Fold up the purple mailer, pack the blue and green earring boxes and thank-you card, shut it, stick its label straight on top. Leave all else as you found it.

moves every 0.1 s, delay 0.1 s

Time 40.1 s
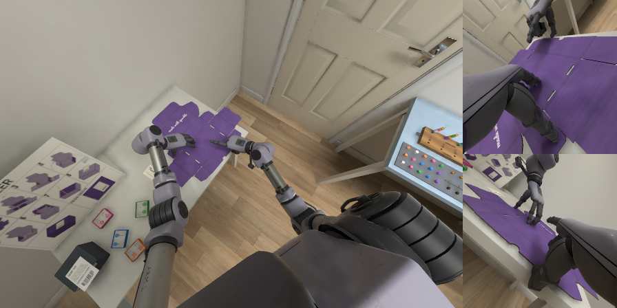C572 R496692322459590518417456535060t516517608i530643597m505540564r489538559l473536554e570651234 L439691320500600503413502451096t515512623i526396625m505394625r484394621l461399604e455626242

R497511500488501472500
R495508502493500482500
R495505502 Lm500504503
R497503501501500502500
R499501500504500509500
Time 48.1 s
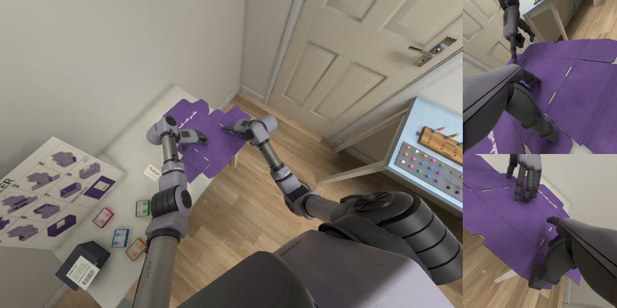C571 R510690337497600501413497550060t516517609i530643597m505540564r489538559l473536554e563650255 L450691327500600501406501465096t515512623i526395625m505393623r484394621l461399604e456617252

R495505469503496506500 Lm500501504
R497503478502497505500 Lt500499500
R499502483501497504500 Li500498499m500501504
R500501490501498502500 Lm500501504
hold
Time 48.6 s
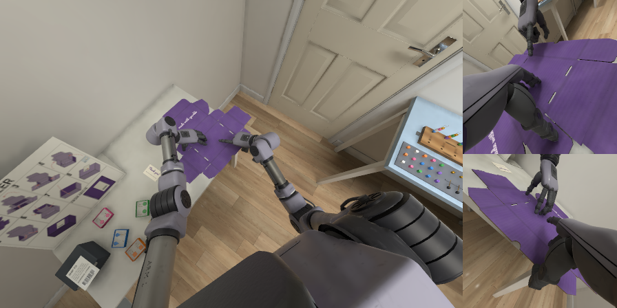C571 R507692323488599506411486543060t516517609i530643597m505540564r489538559l473536554e566651239 L450691327501600501406502465096t515512623i526396625m505393624r484394621l461399604e456617252

Lm500501504
Li500497499
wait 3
Lt500499500i500499500m500502503
hold
Lt500497500
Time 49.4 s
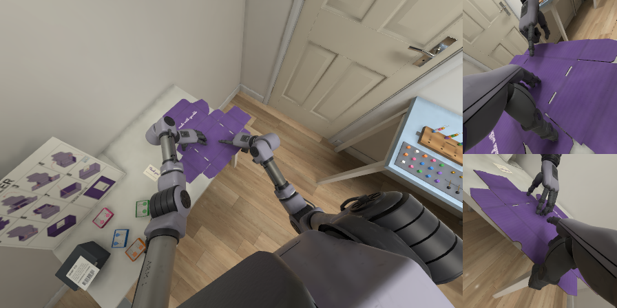C571 R507692323487599506411486543060t516517609i530643597m505540564r489538559l473536554e566651238 L450691327502600502406502466096t515512623i526395624m505393625r484394621l461399604e455617252

R502500500 Lt501496501
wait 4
R501504501501500503500 Lt500499500
R500508501502500505500
R501511501503500506500
R500509502503500507500
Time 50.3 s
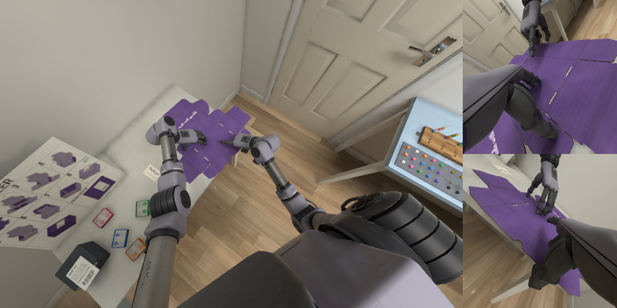C571 R506694324483598508412481543060t516517609i530643597m505540564r489538559l473536554e568651238 L450691327502600501406502466096t516509623i526394624m505393626r484394621l461399604e455617252

R498506504504500508500
R496502506504500508500
R495497506504500507500
R496494506503500506500 Lm500502502
R497491504
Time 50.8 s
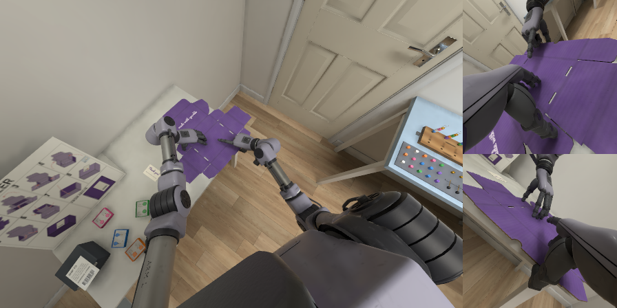C571 R503695326470594515415467541061t516516609i530643597m505540564r489538559l473536554e572651238 L450691327502600502406502466096t516509623i526394624m505394626r484394621l461399604e455617252

R499490502500500500500
R499487501500498499500
R498485501500496499500
R497483502500494500500
R496483502499492500500
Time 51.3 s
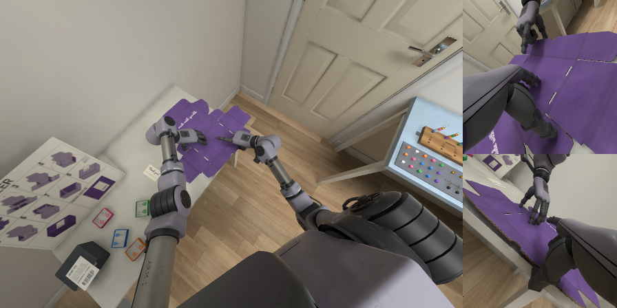C572 R505690326469594514414466537062t515515609i530643597m505540564r489538559l473536554e576651239 L453691326501600501406502465096t516509623i526394624m505393625r484394621l461399604e459617251

R496484504499491499500
R496486506499491498500
R495487508499490497500 Lm500503503
R494487509499489497500
R492487511500489498500
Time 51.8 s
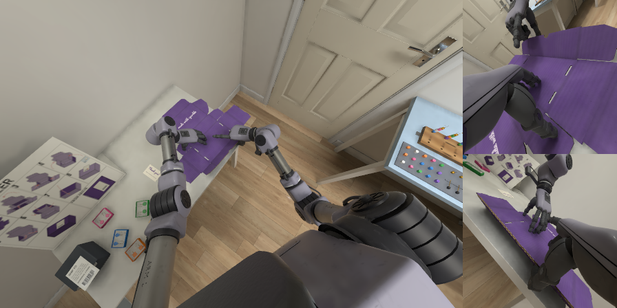C572 R502683328469595508408468522063t516514610i530643597m505540564r489538559l473536554e575650248 L453691326501600502407502464096t516509623i526394624m505393625r484394621l461399604e459617251

R491489512500489499500
R491493515500489499500
R492497518500490499500 Lm500504503
R496500512499494500500
hold
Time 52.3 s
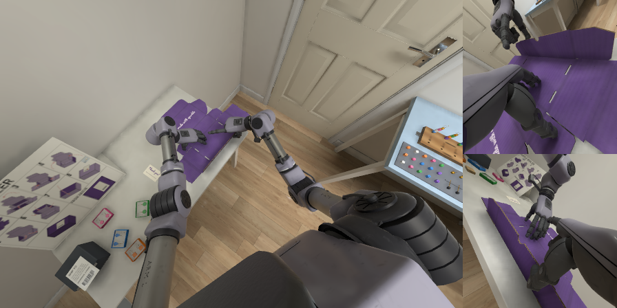C572 R497679336469595502405469505062t517515609i530643597m505540564r489538559l473536554e570648262 L453691326501600502407502463096t516508623i526394624m505393625r484394621l461399604e459617251

Lt499502500
Lt499504500m500505502
hold
hold
Lt500501500m500505503
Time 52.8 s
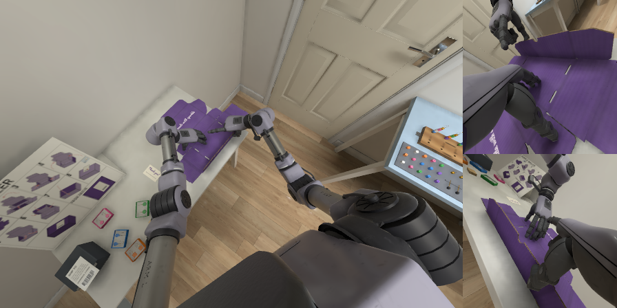C572 R497679336469595501405469504062t517515609i530643597m505540564r489538559l473536554e570648265 L453691326501600502407502463096t515512623i526394624m505393625r484394621l461399604e459617251

R500502500
R495503508
R488505517500501499500
R483508522500503498500
R482512521500506497500
R485514516500507496500 Lm500506503
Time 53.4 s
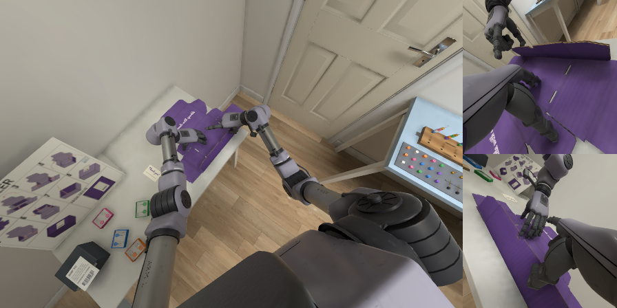C572 R492680342470595502405470506060t518517608i530643597m505540564r489538559l473536554e563646269 L453691326501600502407501463096t515513623i526394624m505393625r484394621l461399604e459617250

R488514511500507495500
R491512508500507495500
R494510506500505496500
R496510503500503498500
R497509500 Lm500505503
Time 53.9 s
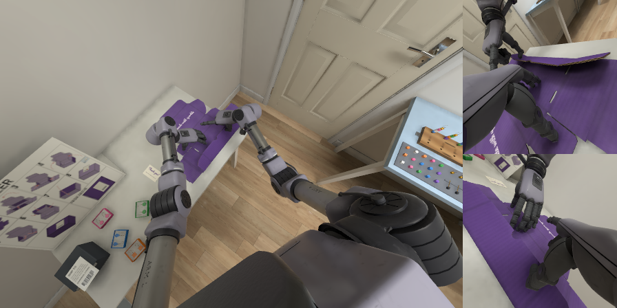C572 R487685349478597504404478518062t519515608i530643597m505540564r489538559l473536554e553645271 L453691327501600502407501463096t515513623i526394624m505394625r484394621l461399604e459617251

hold
hold
hold
hold
R498509498
hold
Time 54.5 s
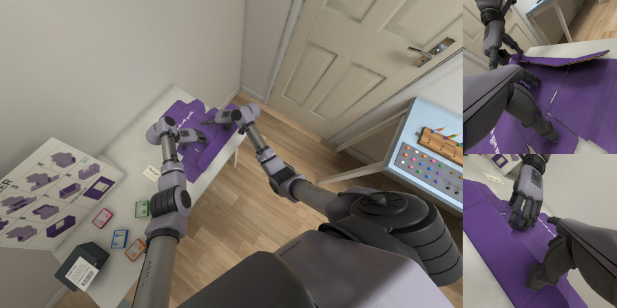C572 R486685349479598504404479519062t519515608i530643597m505540564r489538559l473536554e551645271 L453691327501600502407502462096t515513623i526394624m505394625r484394621l461399604e459617250

hold
R499508498
hold
Lm500504503
R499508498
hold
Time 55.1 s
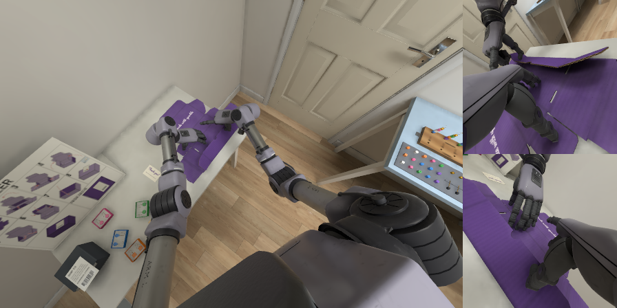C572 R486685349479598505404479519062t519515608i530643597m505540564r489538559l473536554e551644271 L453691327501600502407501462096t515513623i526394624m505394625r484394621l461399604e459617250

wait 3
R499508498
hold
Lm500504503
hold
R499509498
hold
R500507497500499502500
R505501492500496504500
R512494487500493505500
R521490480500491505500
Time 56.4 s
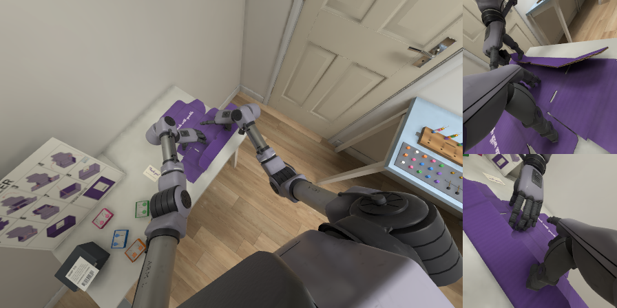C572 R486685349478597504404477518062t518515608i530643597m505540564r489538559l473536554e553645271 L453691327501600502407502463096t515513623i526394624m505393626r484394621l461399604e459617250

R527491476500491503500
R530498474500491501500
R528505476499492499500
R523509480499495499500 Lm500505502
R516509486
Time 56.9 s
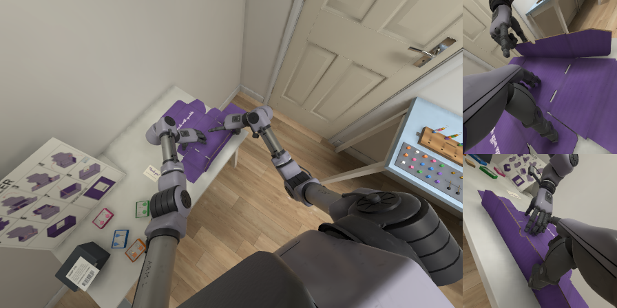C572 R498682339474597502404474503060t516517609i530643597m505540564r489538559l473536554e568647266 L453691327501600502407502463096t515513623i526394624m505393626r484394621l461399604e459617250

R509507492 Lm500505502
R504503496
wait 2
Lm500506503
hold
R501502497
R501503496
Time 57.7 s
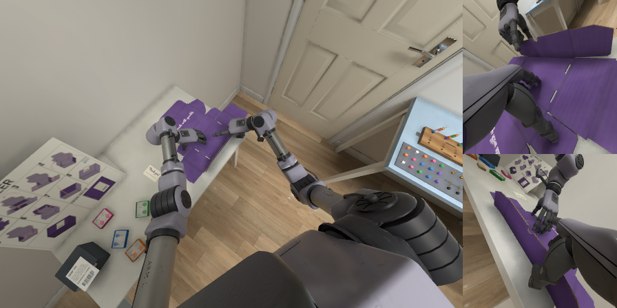C572 R502684335474597501403474502060t516517609i530643597m505540564r489538559l473536554e572648264 L453691327501600502407501463096t515513623i526394624m505393625r484394621l461399604e459617250

hold
hold
R501500498 Lm500507503
R495495503500498502500
R487490510500496503500
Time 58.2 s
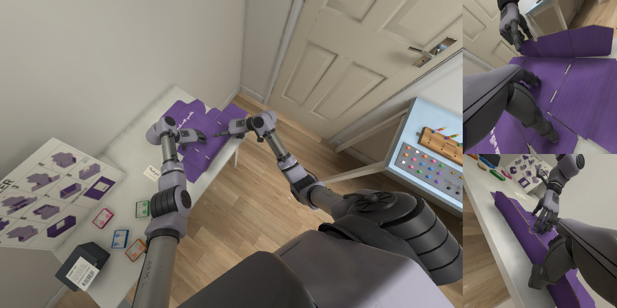C572 R502684335474597501403474502060t516517609i530643597m505540564r489538559l473536554e572648264 L453691327501600502407501463096t515513623i526394624m505393625r484394621l461399604e459617250

R481489516500497503500
R479494518500501503500
R479502518500505501500
R479509517500509498500
R482513513500510496500
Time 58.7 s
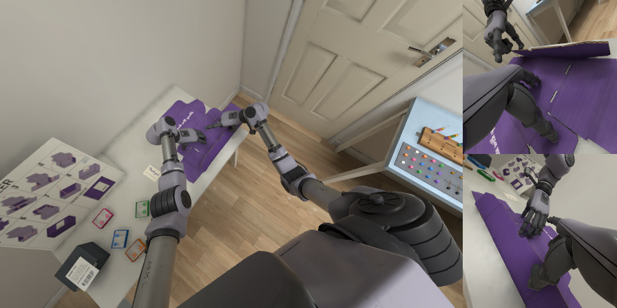C572 R491681344470595501405470503061t516516609i530643597m505540564r489538559l473536554e563645272 L453691327501600502407501463096t515513623i526394624m505394625r484394621l461399604e459617250

R487514509500509495500
R491513506499507495500
R493510504500505496500
R495508502
hold
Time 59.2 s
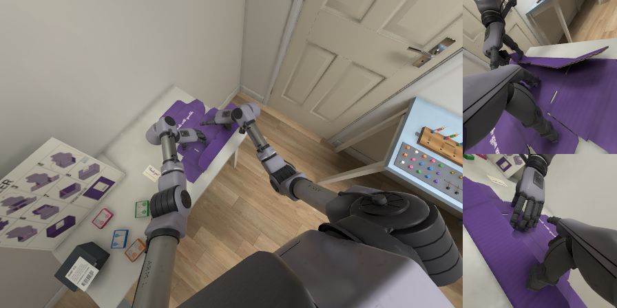C572 R486686349479598504404478516063t519514608i530643597m505540564r489538559l473536554e552644272 L453691327501600502407501462096t515513623i526394624m505395625r484394621l461399604e459617250

R497508498
hold
R497508498
Lm500504502
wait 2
R497508498
Lm500503503
hold
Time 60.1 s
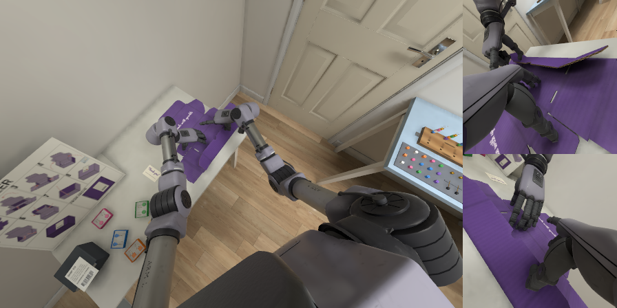C572 R486686350480598504404479516063t519514608i530643597m505540564r489538559l473536554e551644272 L453691327500600502407501462096t515513623i526394624m505395625r484394621l461399604e459617250

R497509498
Lm500503503
hold
hold
Lm500502503
hold
hold
R496509498
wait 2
R497510498 Lm500501502
hold
R498509497
R503502492500496504500
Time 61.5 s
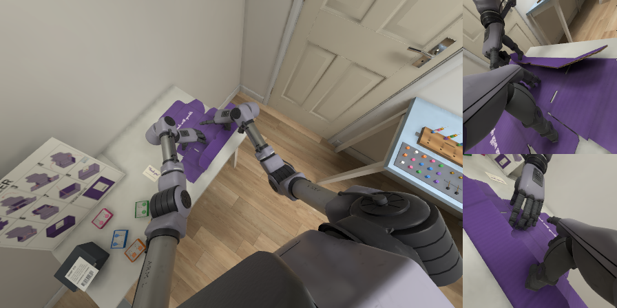C572 R486686350480598504404479516063t520514608i530643597m505540564r489538559l473536554e551644272 L453691327501600503407502462096t515513623i526394624m505394626r484394621l461399604e459617250

R510495487500493506500
R520491481500491506500
R528491477500490504500
R531497475499491501500
R529504476499492499500 Lm500504502
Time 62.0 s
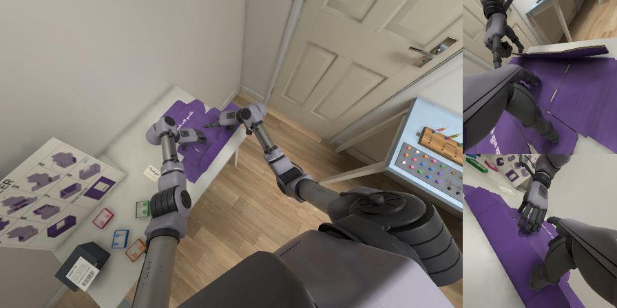C572 R492682344474596502404473506060t516517608i530643597m505540564r489538559l473536554e561646270 L452691327500600502407501462096t515513623i526394624m505392625r484394621l461399604e459617250

R523508481499495499500 L505514490496501504500
R517509486
R509506492 Lm500505502
R504504495
hold
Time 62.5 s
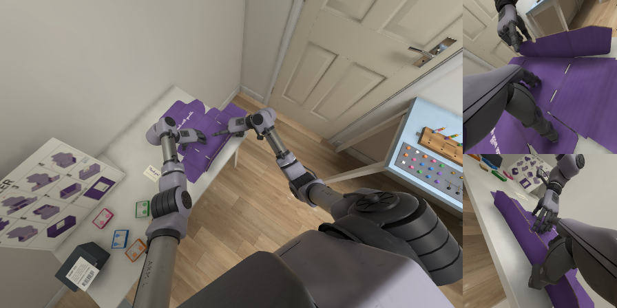C572 R502684336474597500403474499060t516517609i530643597m505540564r489538559l473536554e571647266 L453691327500600503407501462096t515513623i526394624m505393625r484394621l461399604e459618250

hold
R504496496 L503505489495503503500m500505503
R506491495 L502496487495504503500
R507487494 L498485485496505502500
R506486495 L492475486497505500500
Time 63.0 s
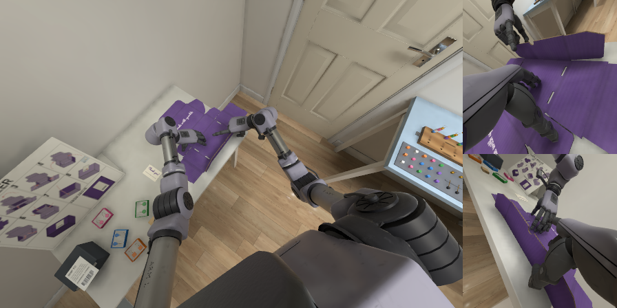C572 R503682335474597500403474499060t516517609i530643597m505540564r489538559l473536554e573647266 L453690324499600499406499465096t515513623i526394624m505396627r484394621l461399604e460619249

R504490498 L489472488498505499500m500498498
L492478488m500496498
L495488492499502500500
L498496496
hold
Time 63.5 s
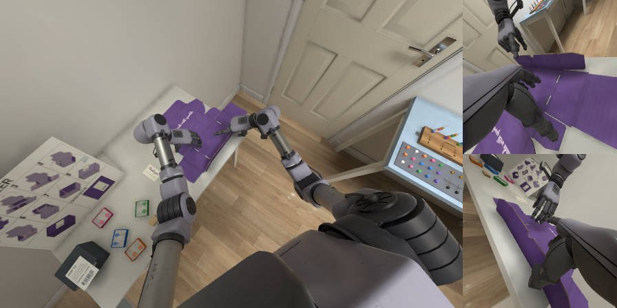C572 R505678334474597500403474499060t516517609i530643597m505540564r489538559l473536554e576647266 L449679318500600498404499471096t515513623i526394624m505394626r484394621l461399604e461623246

hold
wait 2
R499500501
R498500502
hold
hold
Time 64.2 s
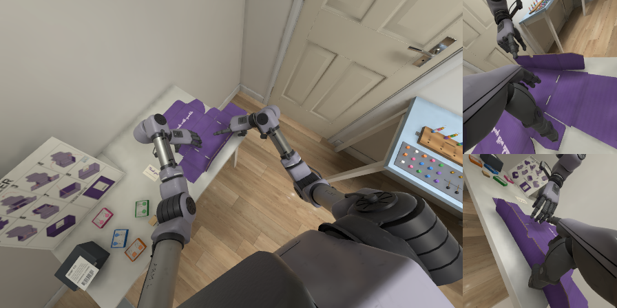C572 R504678335474597500403474499060t516517609i530643597m505540564r489538559l473536554e575647266 L449679318500600497404499471096t515513623i526394624m505394626r484394621l461399604e461623246

hold
R500500500
Lm500507500r500502501
Lm500530495r502522501l501507503
Li500501500m500553475r504553486l507533504
Lm500550459r504558460l512558484
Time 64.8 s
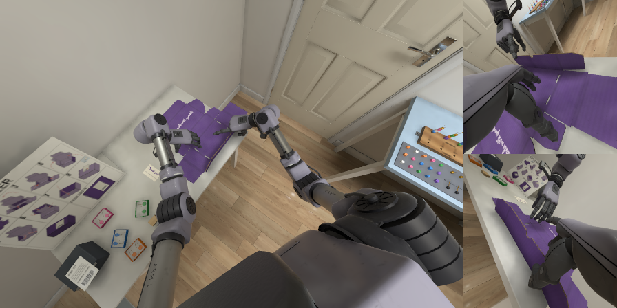C572 R504678335474597500403474499060t516517609i530643597m505540564r489538559l473536554e575647266 L449679318500600497404499471092t515513623i526394624m505416623r485410623l462405607e461623246

Lm500528458r502538447l510551457
Lr500512462l504524454
Ll500503474
Lm500500497r500500495l500499492
R500500501 L499500500t500498501i499506502m500500498l500500497
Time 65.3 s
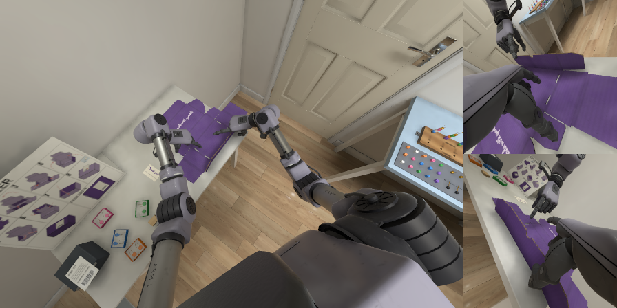C572 R504678335474597500403474499060t516517609i530643597m505540564r489538559l473536554e575647267 L449679318500600497404499471072t515513623i526395624m505456576r489460567l473462562e461623246

R499497504 L497500496t500495501i499510501
R498494508500500499500 L494500493499499501500t500492502i499512501
R497493511 L493501490499499502500t500490501i499511498
R495493514500501498500 L492500490499500502500t500489500i499510493
R494493518501501498500 L490501487499500502500t500489496i499509489
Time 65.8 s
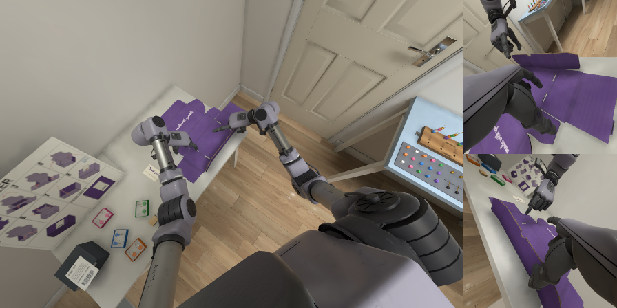C572 R503676339475597500403475499060t516517609i530643597m505540564r489538559l473536554e573646269 L447679315498600496405497470053t515502625i524412625m505456574r489460566l473463559e461625244

R492494522501501497500 L487500484499499503500t500490492i499509487
R492497525500501497500 L486501482499499503500t500491488i500504493
R491501526500502497500 L486501481499499504500t500491488i500504496
R491505527500502496500 L485501480498498504500t500494497i500503499
R490509526501502496500 L485501480498497505500t501489501i499512495m500500498r500500498l500500498
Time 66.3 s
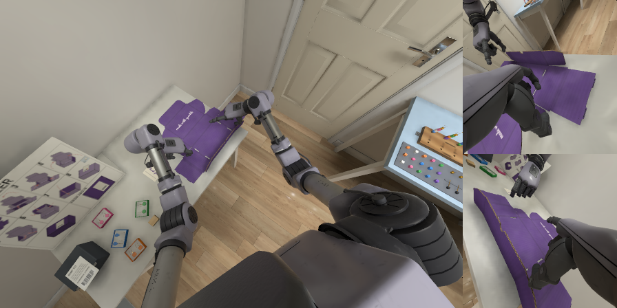C572 R499675351480598500402480502060t516517609i530643597m505540564r489538559l473536554e564642279 L440679306493600495405492469031t515485611i524423611m505456574r489460566l473463559e462630239

R490512524501502497500 L485501481499497505500t500500497i500501499m500500501r500500501l500499500
R492514523500502497500 L486500481499497505500t500501498i500501499m500500501r500500501l500500501
R492515521500502496500 L486501481499497505500t500503496i501495501m500500501l500500501
R491514520500502496500 L487501482499498505500i500497501
R493513516501501497500 L489500485499499503500
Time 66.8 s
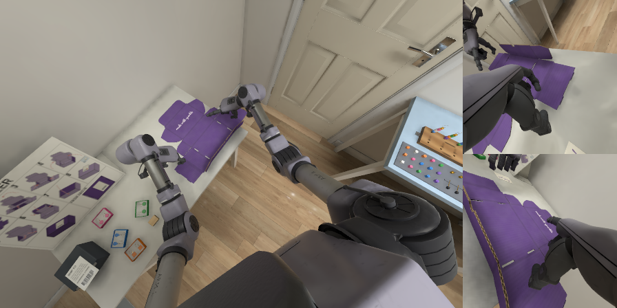C572 R495681363487599500401487505060t516517609i530643597m505540564r489538559l473536554e553635288 L431680296484598493409483463026t516483609i523426609m505456574r489460566l473462560e462636231

R495512514501501497500 L491501487499499502500
R495511512500502497500 L491501489499499503500
R494509511 L492501489499499503500
R497506507 L495500494
hold
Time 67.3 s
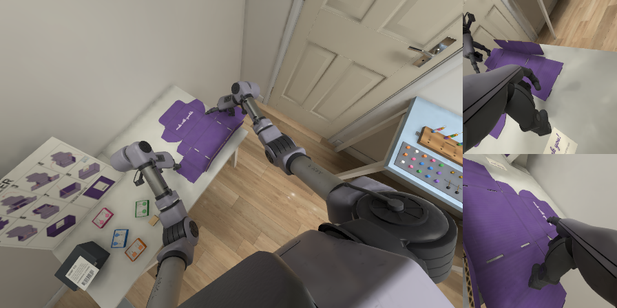C572 R492687370491600500401491507060t516517609i530643597m505540564r489538559l473536554e546628295 L427680290479597491410478462027t516483608i523425610m505456574r489460566l473462560e462639227

hold
hold
Li499507503m500502491r500502493l500501495
hold
Li500505503m500502492r500502494l500501496
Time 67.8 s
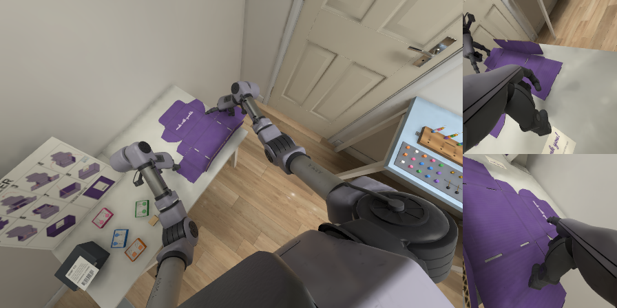C572 R492688370491600501401491507060t516517609i530643597m505540564r489538559l473536554e545628296 L426680289479597491410478462025t516483608i523428612m505458569r489461562l473463557e461639227

Li502485503m500502497
Li502484503
Li502484502
Li502484500
Li502483499
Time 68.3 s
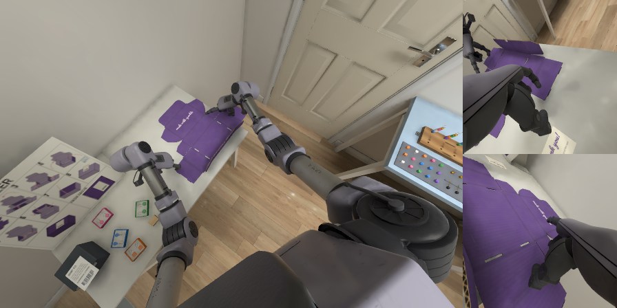C572 R492688370491600501401491507060t516517609i530643597m505540564r489538559l473536554e545628296 L426680290479597491410478462032t516483608i524412616m505460564r489463558l473464554e461639227

Li502483498
Li502483496
Li502484494
Li502484493
Li500503504
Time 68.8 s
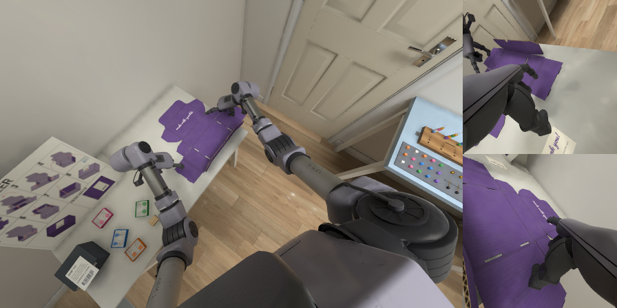C572 R492688370491600501401491507060t516517609i530643597m505540564r489538559l473536554e545628296 L426680290480597491410478462046t516483608i527384611m505460564r489463558l473464554e461639227

Li499506506
Li501491496
Li502484491
Li502486491
Li501492496
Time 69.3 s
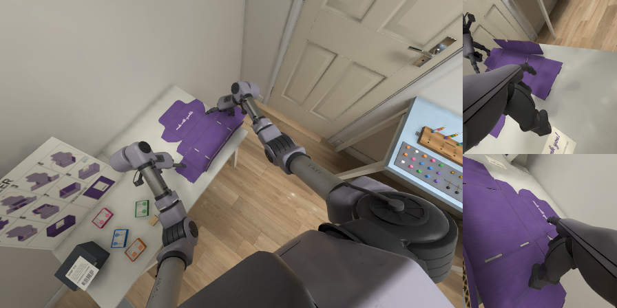C572 R492688370491600501401491507060t516517609i530643597m505540564r489538559l473536554e545628296 L426680290480597491410478462052t516483608i529372607m505460564r489463558l473464554e461639227

hold
Li501496498
Li501495497
Li501495496
Li501495496
Li501496496
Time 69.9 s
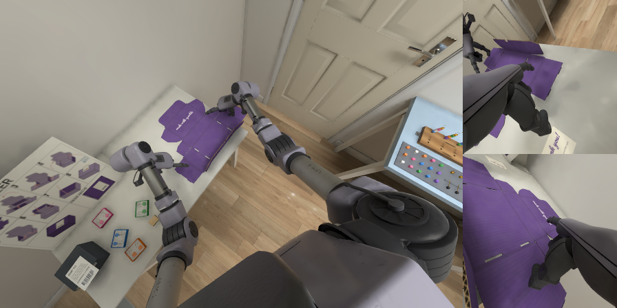C572 R492688370491600501401491507060t516517609i530643597m505540564r489538559l473536554e545628296 L426680290480597491410478462058t516483608i530361600m505460564r489463558l473464554e461639227

Li501497497
Li500498498
B500496504
B500488510
R501500501500500499500 B501479518
B502470526
B502462534
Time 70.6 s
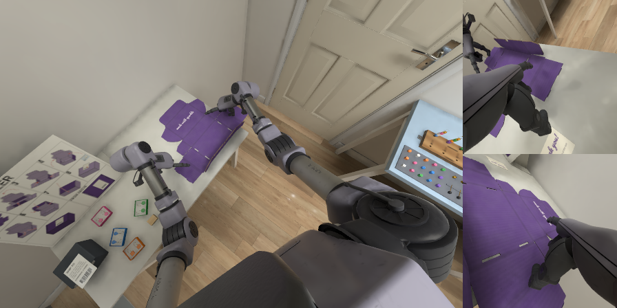C572 R492688370491600501401491506060t516517609i530643597m505540564r489538559l473536554e546628297 L427680289480597491411478461059t516483608i530357597m505460564r489463558l473464554e462639227

B502455540
L501500500 B503449545
B504441552
B505436556
B506432560
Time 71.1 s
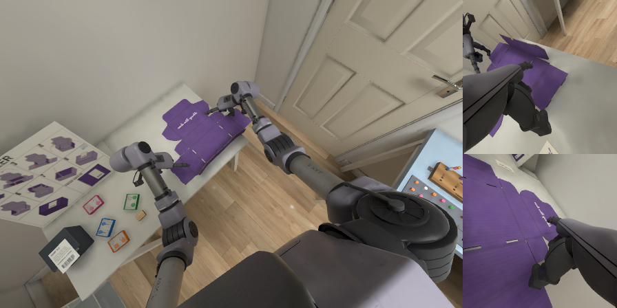C571 R486690373492600500400492505060t516517609i530643597m505540564r489538559l473536554e540630301 L422682291480597491411478460060t516483608i530357597m505460564r489463558l473464554e458641229

B506431562
B506429563
B506427564
B506426565
R501499501 B506429563
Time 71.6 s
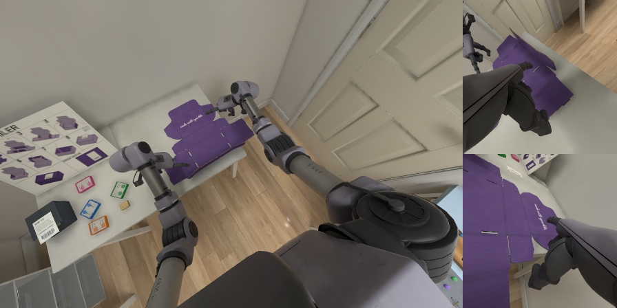C571 R487685369492600500400492503060t516517609i530643597m505540564r489538559l473536554e543624297 L424677286480597490412478459059t516483608i530357597m505460564r489463558l473464554e462636225

B506431561
B506434559
B505439554
B504443551
B503449545
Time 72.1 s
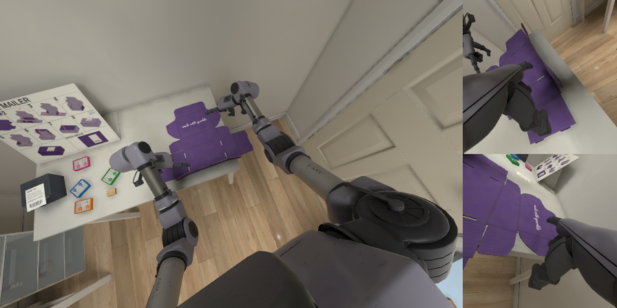C572 R487689373492600500400492504060t516517609i530643597m505540564r489538559l473536554e542629300 L424681290480598491411478460060t516483608i530357597m505460564r489463558l473464554e461640228

B503457538
B502465531
B501473524
B501481517
B500489510
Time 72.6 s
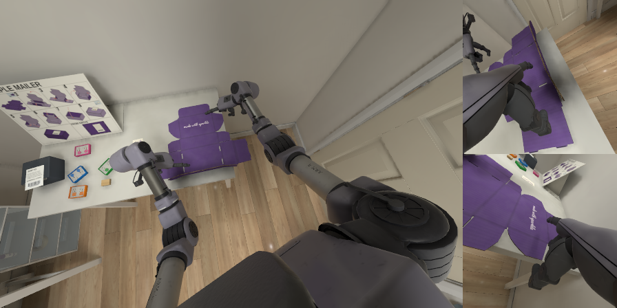C572 R484688372492600501401492506060t516517609i530643597m505540564r489538559l473536554e538628298 L419680291480597491411478461059t516483608i530357597m505460564r489463558l473464554e454639228

hold
hold
hold
hold
hold
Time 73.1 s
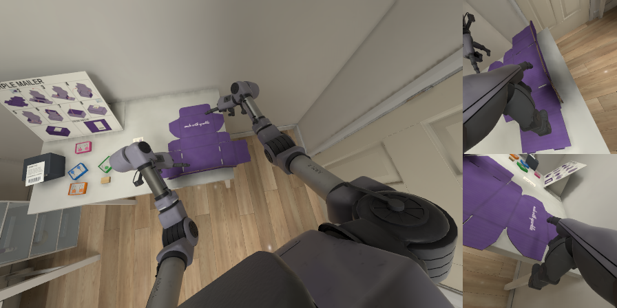C572 R490687368492600501401492508060t516517609i530643597m505540564r489538559l473536554e543627294 L424680288479597491410478463060t516483608i530357597m505460564r489463558l473464554e458639225

hold
hold
R496505499 L496511499
R493510499 L492522498
R491512498 L490531496
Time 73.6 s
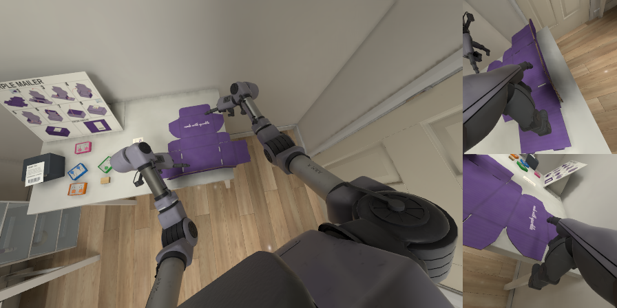C572 R489689368492600501401492508060t516517609i530643597m505540564r489538559l473536554e542627294 L423683288479597491410478463060t516483608i530357597m505460564r489463558l473464554e458639225

R492510498 L492533497
R496506499 L495529498
L496523498
L496519498i500502503
L499518498500499502500i499506508
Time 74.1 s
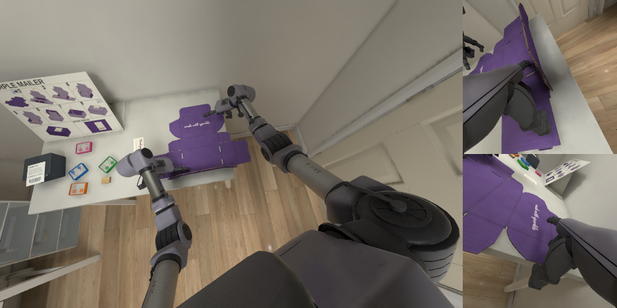C572 R486692368491600501401491508060t516517609i530643597m505540564r489538559l473536554e539625295 L419696287482598492409480463063t516483608i531351588m505460564r489463558l473464554e453639223

L502514498i499506510
Li499508512
Li499511514
Li499511515
Li499512515
hold
